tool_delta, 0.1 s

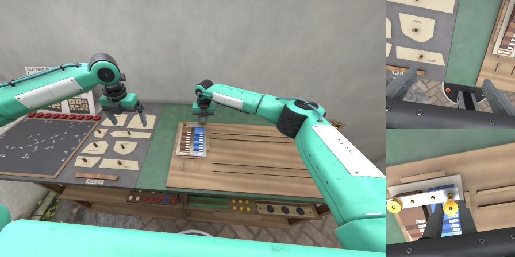R 54 540 562, 0 100 0, 100 0 -7, 25. L -250 377 392, 0 100 0, 100 0 -7, 110. Base. Camera 1450, 0 72 69, 100 0 0

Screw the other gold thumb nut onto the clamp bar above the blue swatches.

R506500501500500500487 L500500500500500500500 B500500500
